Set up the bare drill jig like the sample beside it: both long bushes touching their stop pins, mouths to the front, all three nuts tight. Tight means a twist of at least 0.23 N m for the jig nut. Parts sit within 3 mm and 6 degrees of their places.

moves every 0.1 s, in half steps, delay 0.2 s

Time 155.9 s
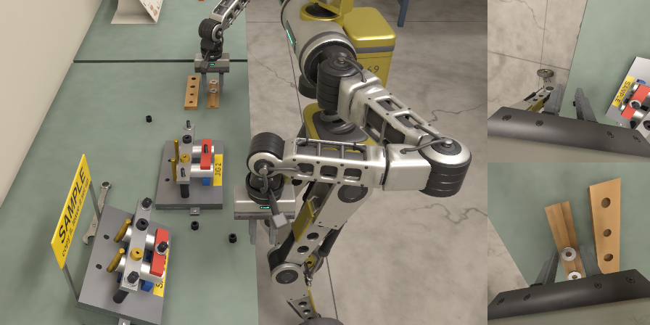C540 R470726613500600500400500498028e513641663 L506689418500600500400500498026e578635413

R500500500500500500490
R500500500500500500490
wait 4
R499466497
R494436490
R478438459
R458454426e419502475
R449470409e396504459
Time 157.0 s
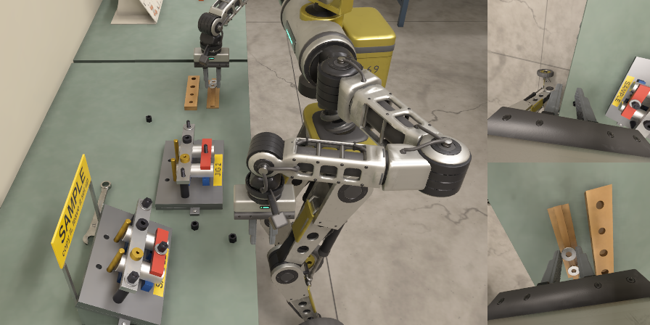C540 R469719612499600500400499498027e514640663 L506688418500600500400500498026e578635413

R447480405e395510446
R450486405e401512439
R447486405e408506431
R448486404
R452486401
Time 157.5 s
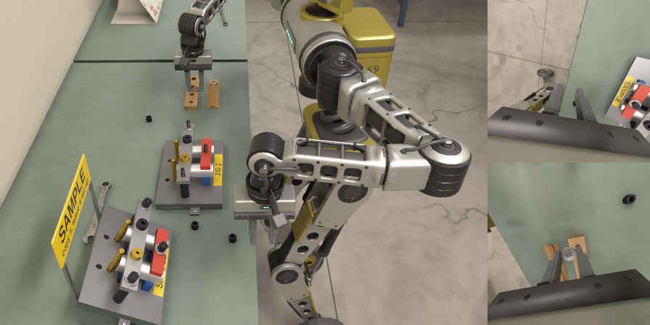C540 R456711589500600500400500498027e489642651 L506688418500600500400500498026e578635413

R457484400
R462484400
R470484398
R479482394
R487482392
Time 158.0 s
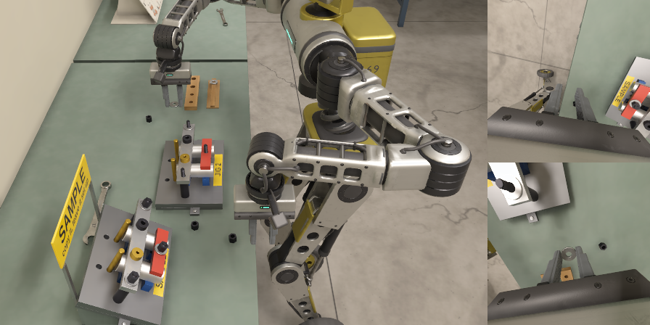C540 R443706561500600500400500498027e468643628 L506689418500600500400500498026e578635413

R497482391
R508484393
R519484395e487488401
R528482398
R536482400
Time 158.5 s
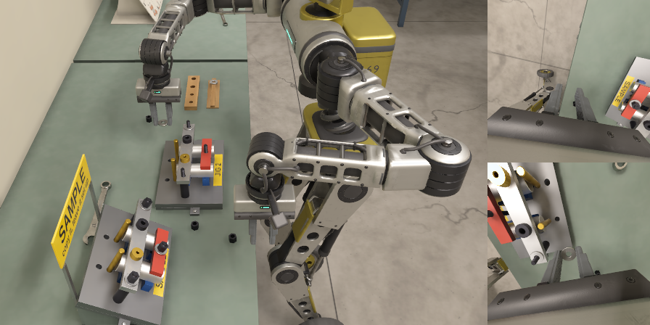C540 R441702531501600500400501498027e458642601 L506689418500600500400500498026e578635413

R542484402
R545484401
R545484401
R543490405499500502500
R533506424
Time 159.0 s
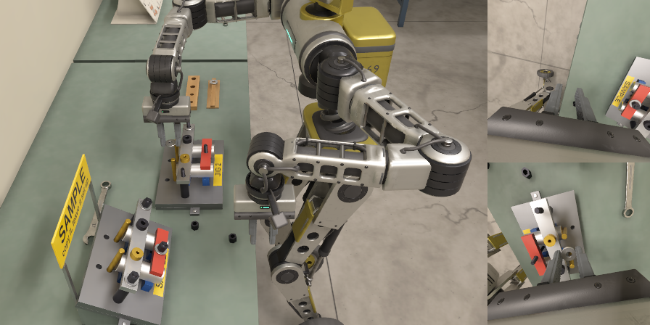C540 R451697503501600500400501498027e459640574 L506689418500600500400500498026e578635413

R522520448
R511518474
hold
hold
R500500500
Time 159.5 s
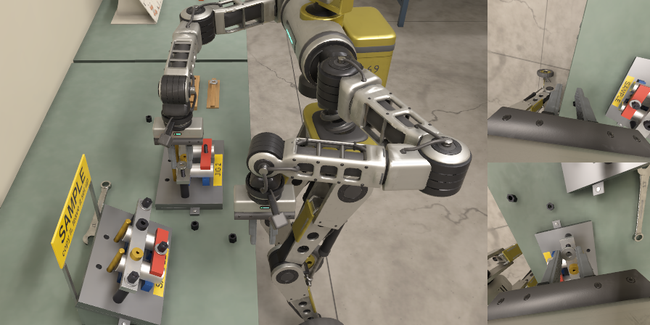C540 R459699485500600500400500498027e466641557 L506689418500600500400500498026e578635413

hold
hold
R502504501
R502508501
R500510500
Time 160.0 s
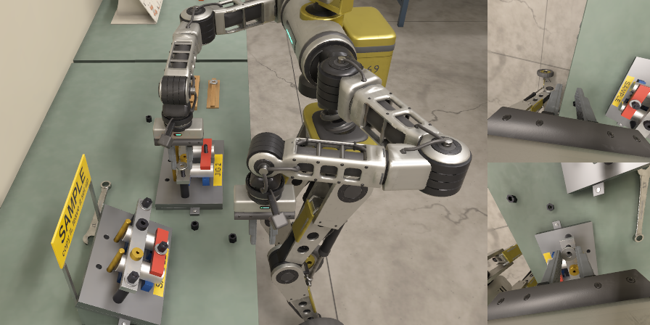C540 R459699485500600500400500498027e466641557 L506689418500600500400500498026e578635413

R500510500
R500510500
R500512500
R501514498
R501510498
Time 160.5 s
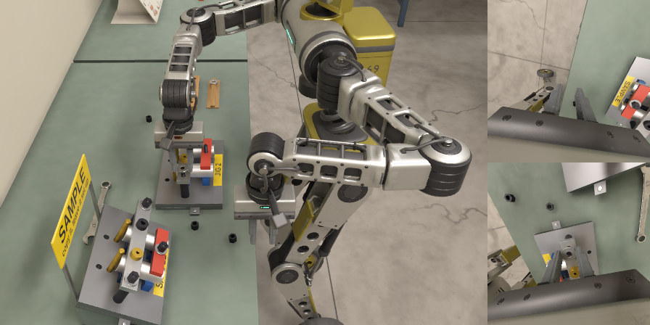C540 R459701485500600500400500498027e466642557 L506688418500600500400500498026e578635413

R501510498
R501512498
R501512498
R501512498
R501510498
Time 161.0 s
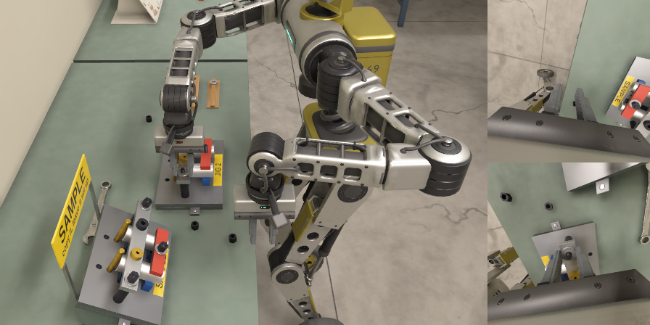C540 R459705485500600500400500498027e466644557 L506689418500600500400500498026e578635413

hold
hold
R501502498500500500514
R501500498500500500509
hold
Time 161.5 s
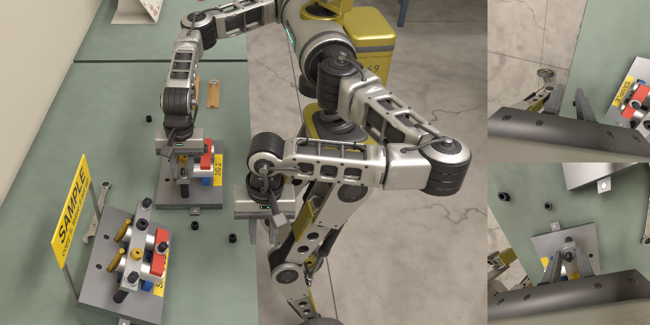C540 R459706485500600500400500498027e466644557 L506688418500600500400500498026e578635413

hold
hold
hold
R499468502
R499436502
R498418511
